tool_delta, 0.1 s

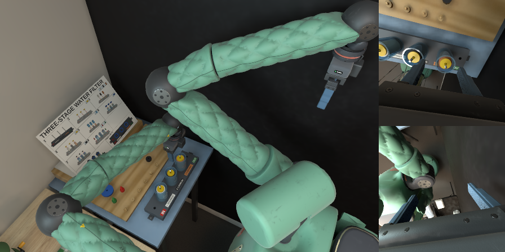R 378 537 569, 0 100 0, 51 0 86, 110. L -80 1021 698, 0 100 0, 47 0 89, 71. Base. Camera 2059, -1 77 64, 100 2 0

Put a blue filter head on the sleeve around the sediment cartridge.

R501499500500500500500 L537459500500500500500
